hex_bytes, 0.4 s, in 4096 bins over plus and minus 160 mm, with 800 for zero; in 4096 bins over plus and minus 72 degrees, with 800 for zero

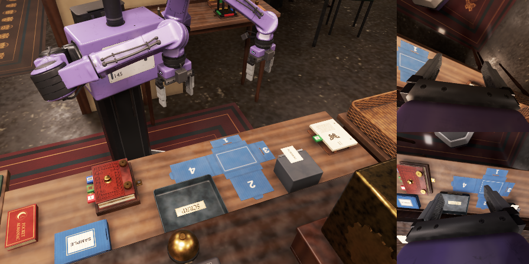R -72 580 773, 0 100 0, 80 0 60, 94. L 249 668 1049, 0 100 0, 80 0 60, 94. Base. Camera 869, 0 69 72, 100 0 0

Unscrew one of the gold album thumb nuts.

8008008008008008000007FA7F47FD8008008000008B97EC68C
